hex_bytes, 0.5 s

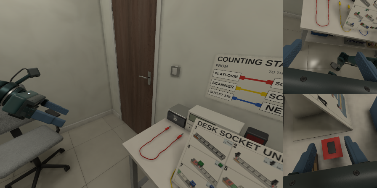R 807 484 75, 46 72 -52, -75 0 -66, 58. L -263 221 311, 72 66 22, 48 -24 -84, 110. Base. Camera 563, 0 41 91, 100 0 0

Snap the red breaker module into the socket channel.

7377FC91E7EB80181278C800800800800800800000800800800
